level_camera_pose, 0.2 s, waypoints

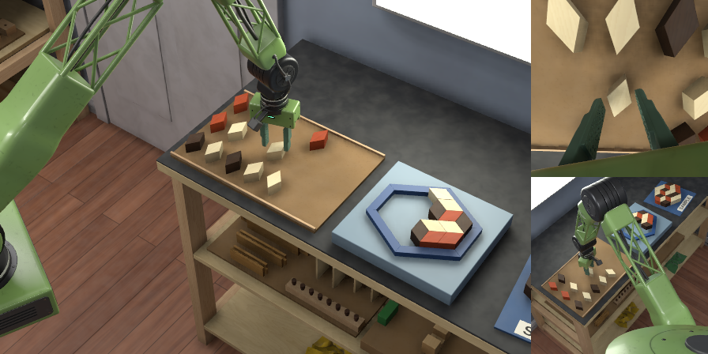R -30 1442 1558, 0 100 0, -93 0 36, 45. Base. Camera 1485, -3 70 71, 100 4 0
R493860640500600500407500536045 B500500500

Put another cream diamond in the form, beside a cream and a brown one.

R493863640
